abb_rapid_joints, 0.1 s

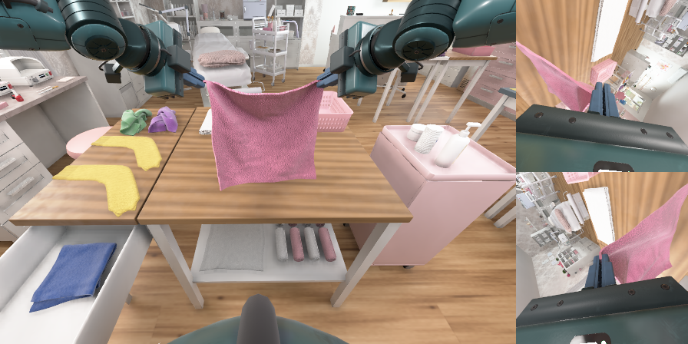R joints 144 38 -136 104 85 -27 -26, 593 -145 1142, 78 33 -54, -57 0 -82, 3. L joints 137 42 -125 105 83 -34 -27, 588 133 1142, 76 -36 -54, 58 1 81, 2. Torso joints 343. Base. Head 0 40. Camera 114 0 1280, 77 0 -64, 0 -100 0
T_ROB_R: MoveAbsJ [143.8,37.9,-136.3,104.5,84.8,-27.0,-25.5], vmax, fine, tool0;
T_ROB_R: g_MoveTo 2.7;
T_ROB_L: MoveAbsJ [136.6,42.1,-125.3,104.8,82.6,-33.5,-27.2], vmax, fine, tool0;
T_ROB_L: g_MoveTo 2.0;
Set_torso [342.9];
Set_base [0.0,0.0,0.0];
Set_head [0.1,40.1];

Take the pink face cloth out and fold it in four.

T_ROB_R: MoveAbsJ [143.8,37.9,-136.3,104.5,84.7,-27.0,-25.5], vmax, fine, tool0;
T_ROB_R: g_MoveTo 0.3;
T_ROB_L: g_MoveTo 0.2;
Set_base [0.1,-0.1,0.0];
